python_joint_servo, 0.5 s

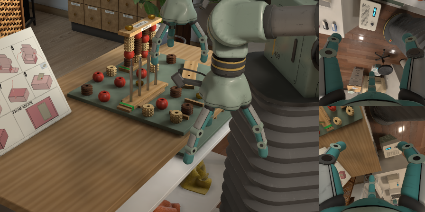R joints 103 21 -72 113 -119 133 138, 382 -50 322, 0 0 -100, 1 100 0, 129, tips 0 -72 147, 63 36 147, -63 36 147. L joints -22 126 28 115 -86 92 -80, 390 360 309, 0 0 -100, 0 -100 0, 142, tips 0 82 147, 71 -41 147, -71 -41 147. Torso joints 428. Base. Camera 677 1135 826, -19 -86 -48, -98 19 3
right.servo_j([1.790, 0.362, -1.261, 1.974, -2.074, 2.320, 2.417])
right.gripper.move(0.129)
right.move_thumb(0.000, -0.072, 0.147)
right.move_index(0.063, 0.036, 0.147)
right.move_middle(-0.063, 0.036, 0.147)
left.servo_j([-0.386, 2.205, 0.482, 2.005, -1.509, 1.610, -1.403])
left.gripper.move(0.142)
left.move_thumb(0.000, 0.082, 0.147)
left.move_index(0.071, -0.041, 0.147)
left.move_middle(-0.071, -0.041, 0.147)
torso.move(0.428)
base.move(0.000, 0.000, 0.000)

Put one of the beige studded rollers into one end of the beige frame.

right.servo_j([1.706, 0.553, -1.295, 2.093, -2.115, 2.276, 2.405])
right.gripper.move(0.094)
right.move_thumb(0.000, -0.059, 0.147)
right.move_index(0.044, 0.026, 0.147)
right.move_middle(-0.044, 0.026, 0.147)
